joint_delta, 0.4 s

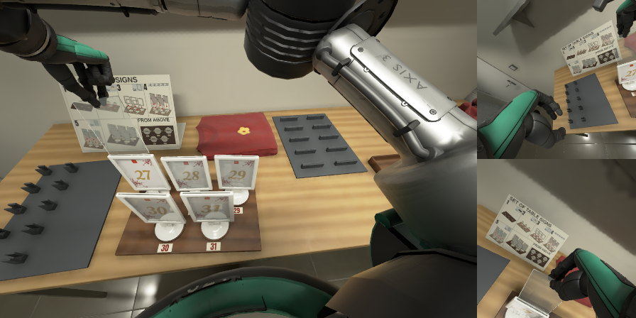R joints 112 -10 -92 68 -109 91 -86, 492 172 361, 5 5 -100, 96 -27 3, 0, tips 15 42 123, 24 50 126, 6 50 125, -10 43 56, -22 42 51. L joints 109 116 -58 123 98 -100 19, 242 472 452, -2 0 -100, -98 -21 2, 22, tips 15 -28 124, 24 -65 125, 6 -65 125, -10 -40 66, -21 -39 60. Torso joints 356. Base. Head -17 48. Camera 88 -22 560, 62 -19 -76, -29 -96 1

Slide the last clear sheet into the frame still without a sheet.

R528490473596455526598500t507541473i492477488m497477485r500499500l500500500 L500501500500500500499501t500500500i500500500m500500500r500499499l500500500
